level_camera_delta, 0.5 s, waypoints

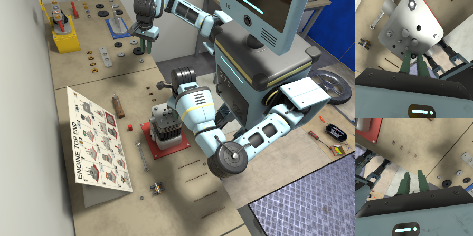R -97 638 863, 1 100 0, -93 1 37, 21. L 61 706 539, 0 100 1, 56 0 83, 17. Base. Camera 920, 7 81 59, 100 -8 0

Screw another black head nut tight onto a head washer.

R500500499499500500500 L499500499500459500500 B500500500
